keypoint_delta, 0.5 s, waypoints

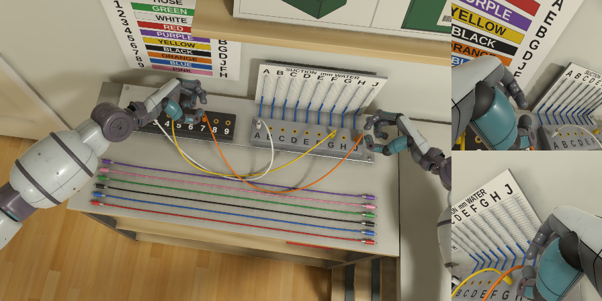R 382 1003 421, -88 46 14, 16 0 99, 3, tips 24 42 133, 27 75 135, 9 54 93. L -64 943 472, 85 50 -13, -15 -1 -99, 3, tips 24 -41 133, 27 -75 136, 8 -54 93. Base. Camera 1094, -1 94 35, 100 1 0

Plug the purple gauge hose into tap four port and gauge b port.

R473395465594600481594600490t500499500i500500500m500500500 L462429471406590517404590508t500500501i500500500m500500500 B500500500
